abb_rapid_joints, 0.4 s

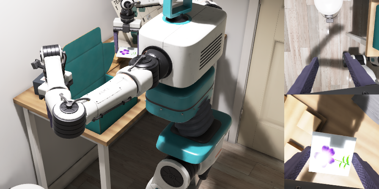R joints 84 54 -91 91 -94 83 -77, 500 -314 105, 1 0 -100, -91 -41 -1, 99. L joints 87 86 -79 129 -85 97 -131, 321 362 198, 0 1 -100, 11 -99 -1, 64. Torso joints 374. Base. Camera -549 1179 1106, 45 -69 -57, -84 -54 0
T_ROB_R: MoveAbsJ [83.9,53.7,-91.4,90.8,-94.0,83.4,-76.7], vmax, fine, tool0;
T_ROB_R: g_MoveTo 99.4;
T_ROB_L: MoveAbsJ [87.2,86.4,-78.8,129.1,-85.1,96.7,-130.7], vmax, fine, tool0;
T_ROB_L: g_MoveTo 64.1;
Set_torso [374.2];
Set_base [0.0,0.0,0.0];

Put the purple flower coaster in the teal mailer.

T_ROB_R: MoveAbsJ [84.5,63.1,-90.8,107.7,-94.1,85.1,-86.1], vmax, fine, tool0;
T_ROB_R: g_MoveTo 88.4;
T_ROB_L: MoveAbsJ [87.2,86.4,-78.8,129.2,-85.2,96.7,-130.7], vmax, fine, tool0;
Set_base [-0.2,0.0,0.0];
